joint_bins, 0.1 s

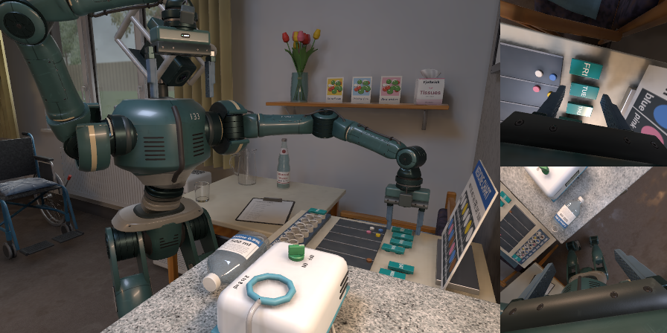R joints 152 20 -110 87 -33 99 -119, 347 -63 1284, 0 0 -100, 0 -100 0, 110. L joints 97 59 -117 57 104 -75 -69, 512 529 898, 0 0 -100, 90 43 0, 66. Torso joints 391. Base. Camera 999 -333 1287, -81 54 -23, 56 83 0

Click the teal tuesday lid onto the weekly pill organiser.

128 128 128 128 128 128 128 255 124 127 129 125 129 131 127 153 128 128 128 128
